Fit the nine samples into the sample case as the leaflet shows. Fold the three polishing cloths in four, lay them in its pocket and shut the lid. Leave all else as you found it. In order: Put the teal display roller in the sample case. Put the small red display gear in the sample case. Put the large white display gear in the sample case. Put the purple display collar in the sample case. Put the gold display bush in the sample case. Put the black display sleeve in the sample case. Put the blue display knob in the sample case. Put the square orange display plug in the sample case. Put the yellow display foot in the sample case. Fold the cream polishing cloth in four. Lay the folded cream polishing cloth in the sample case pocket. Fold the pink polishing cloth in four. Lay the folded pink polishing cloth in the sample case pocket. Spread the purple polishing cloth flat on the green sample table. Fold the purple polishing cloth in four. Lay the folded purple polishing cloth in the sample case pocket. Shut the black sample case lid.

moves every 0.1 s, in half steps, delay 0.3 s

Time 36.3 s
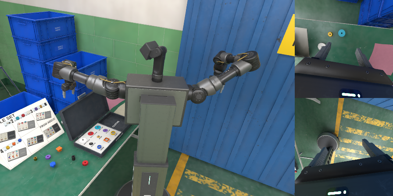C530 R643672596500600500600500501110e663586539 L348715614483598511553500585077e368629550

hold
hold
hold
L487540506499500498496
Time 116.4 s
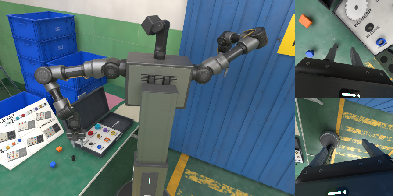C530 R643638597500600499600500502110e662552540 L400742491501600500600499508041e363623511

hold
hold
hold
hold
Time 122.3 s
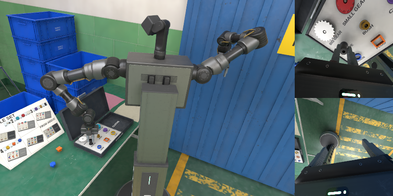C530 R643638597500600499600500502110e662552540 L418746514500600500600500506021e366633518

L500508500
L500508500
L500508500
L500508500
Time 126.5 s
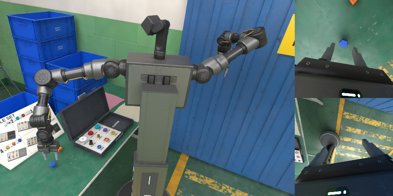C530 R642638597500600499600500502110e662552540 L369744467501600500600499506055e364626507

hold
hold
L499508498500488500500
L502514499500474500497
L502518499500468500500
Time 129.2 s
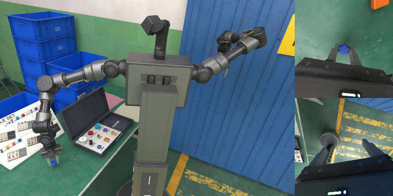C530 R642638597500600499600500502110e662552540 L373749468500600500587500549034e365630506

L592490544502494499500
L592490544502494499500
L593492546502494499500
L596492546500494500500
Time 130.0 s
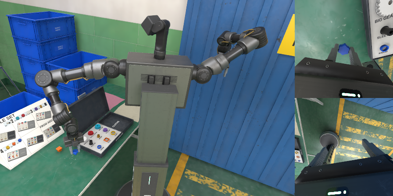C530 R643638597500600499600500502110e662552540 L406739483499600500584500555034e365630508

L555504553
L556506555
L555504553
L551504551
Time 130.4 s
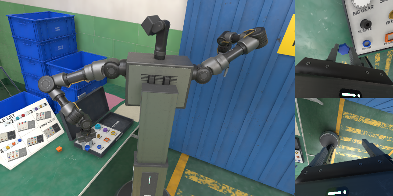C530 R643638597500600499600500502110e662552540 L421739493499600500583500556034e368638510

L536510538
L517516522
L507518512
L505518509
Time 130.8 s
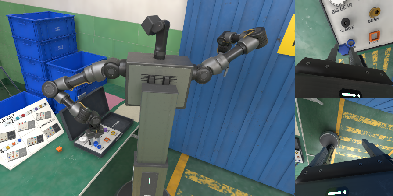C530 R643638597500600499600500502110e662552540 L431740503499600500583500556034e370646512

hold
L502504503
hold
hold
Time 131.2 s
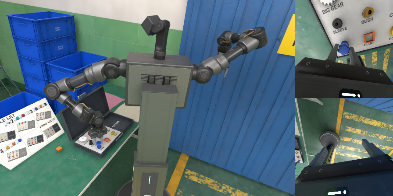C530 R643638597500600499600500502110e662552540 L433743506499600500583500556034e371648515

hold
L502502499
L502506499
L502508499
L500508500
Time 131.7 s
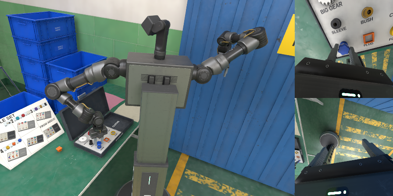C530 R643638597500600499600500502110e662552540 L433743506500600500583500556034e371648515

L500508500
L500508500
L500508500
L500508500
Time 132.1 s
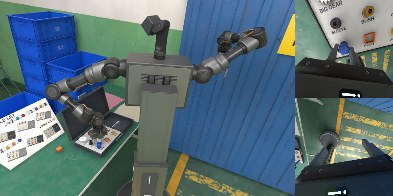C530 R643638597500600499600500502110e662552540 L434745506499600500583500556034e372649515

L500508500
L500506500
L501506502
L501510502
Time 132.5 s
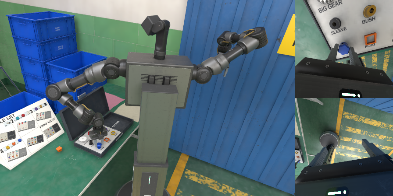C530 R643638597500600499600500502110e662552540 L434747506500600500583500556034e372649516

L500512500
L500514500
L500516500
hold
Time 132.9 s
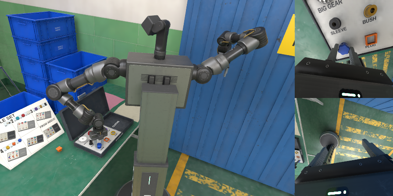C530 R643638597500600499600500502110e662552540 L434747506499600500583501556034e372649516

hold
L500508500
L500504500
L500502500
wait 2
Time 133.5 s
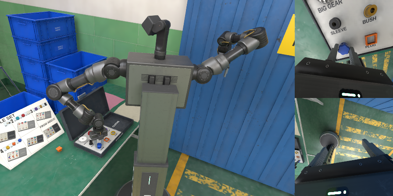C530 R643638597499600499600501502110e662552540 L434747506499600500583500556034e372649516

hold
L500502500500500500509
hold
L500502500500500500509
L500502500500500500509
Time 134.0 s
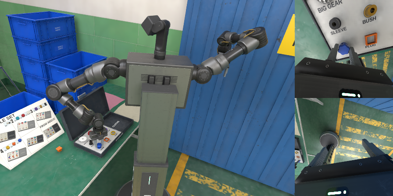C530 R643638597500600499600500502110e662552540 L434747506499600500583500556034e372649516

L500502500500498500509
L500502500500500500509
L500500500
L500496500500500500509
L500494500
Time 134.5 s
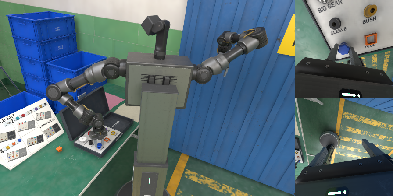C530 R643638597500600499600500502110e662552540 L434747506500600500582500557035e372649516

L500494500
hold
hold
hold
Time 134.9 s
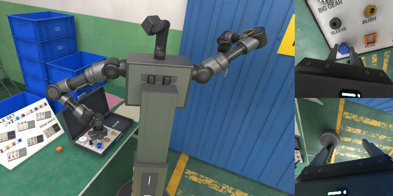C530 R643638597500600499600500502110e662552540 L434746506500600500582500557035e372649515

L500500500500500500490
hold
hold
hold
hold
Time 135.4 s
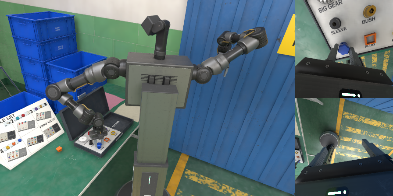C530 R643638597500600499600500502110e662552540 L434746506500600500582500557035e372649515

L500502500
L500506500
L500510500
L500510500
L500508500
L500510500
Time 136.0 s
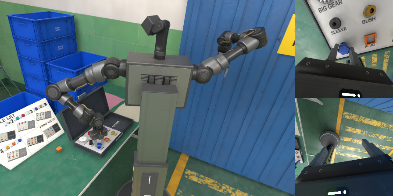C530 R643638597500600499600500502110e662552540 L434747506500600500582500557034e372649516

L500512500
L500510500
L500506500
L500502500
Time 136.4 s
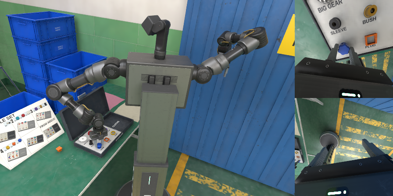C530 R643638597499600499600501502110e662552540 L434747506499600500582501557034e372649516

L500500500
hold
hold
hold
L500500500500500500515
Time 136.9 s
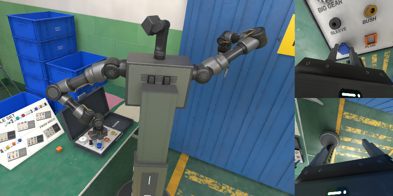C530 R643638597500600499600500502110e662552540 L434747506500600500582500557034e372649516

hold
hold
hold
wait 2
L500492500
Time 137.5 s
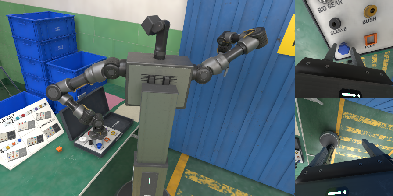C530 R643638597500600499600500502110e662552540 L434747506500600500582500557049e372649516

L500478500
L499462498
L493450498
L493454498e488476489
L496474498e495488497
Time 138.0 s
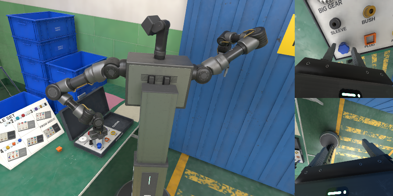C530 R643638597500600499600500502110e662552540 L434744506500600500582500557049e371647514

L498494501
hold
hold
L484500487500486500500
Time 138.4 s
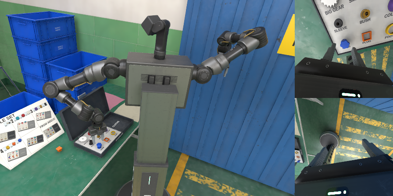C530 R643638597500600499600500502110e662552540 L433737506500600500582500557049e370644513

L467500475500472500500
L455500467500464500500
L457500468502464499500
L457500468500464500500
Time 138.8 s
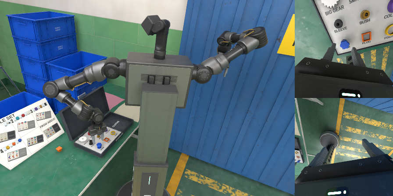C530 R643638597500600499600500502110e662552540 L431737504500600500579500562049e369641512

L457500468500464500500
L455500469500464500500
L457500468500464500500
L457500468500464500500
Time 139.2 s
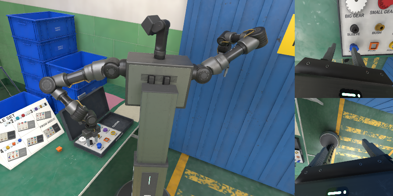C530 R643638597500600499600500502110e662552540 L422737498500600500561500579049e366634511

L458500470500464500500
L456500471500464500500
L456502471499464498500
L458502480500464500500
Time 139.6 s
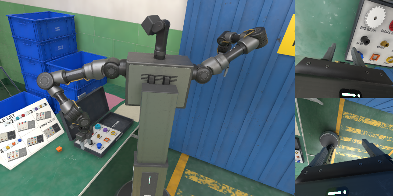C530 R643638597500600499600500502110e662552540 L413737492500600501539500592049e365629510

L463502489500464500500
L465502495500464500500
L465504497500464500500
L465504497500464500500
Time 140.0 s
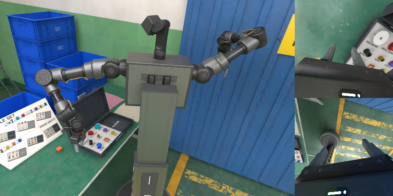C530 R643638597500600499600500502110e662552540 L405738487500600501514499599049e364624510

L465504497500466500500
L463502496498466501500
L466502496500466500500
L466502496500464500500
